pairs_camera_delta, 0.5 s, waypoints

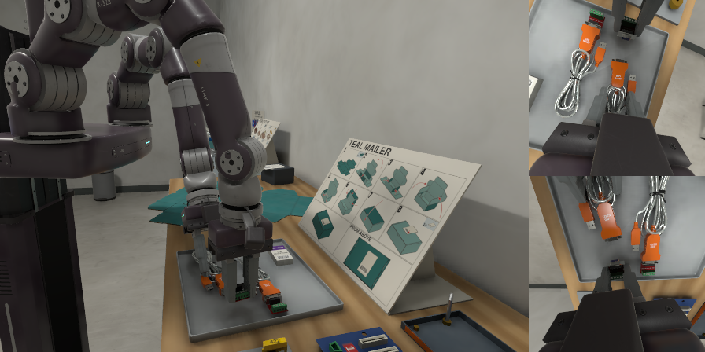R -41 191 525, -3 97 22, 89 -7 45, 25. L -101 180 637, 22 94 -27, -89 7 -46, 35. Base. Camera 355, 3 -97 -22

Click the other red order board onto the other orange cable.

R: position x=-1 y=+0 z=+0 rotation rx=+0.1 ry=-0.5 rz=-0.1 grip=-10 | L: position x=+0 y=+0 z=+0 rotation rx=+0.2 ry=+0.1 rz=+0.2 grip=+37 | base forward=+0 left=+0 turn_left=+0.0
